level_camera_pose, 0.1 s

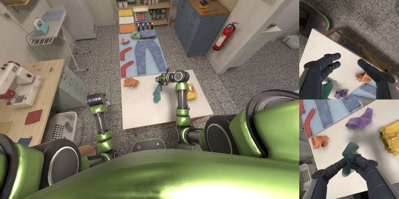R 97 666 493, -12 91 39, 97 19 -14, 0, tips 0 -12 144, 12 2 147, -12 4 146. L -340 739 348, 9 99 15, -64 -5 77, 41, tips 0 29 145, 12 -28 146, -12 -28 147. Base. Head -9 63. Camera 1772, 0 89 45, 100 0 0
R524667373488591539597519486000t500500500i500500500m500500500 L415685337509599515436495577041t500500500i500500500m500500500 B500500500 E500500

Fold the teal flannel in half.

R518674373489592537598517487000t500525487i500479488m500480489 L415685337509599514436495577040i500500501
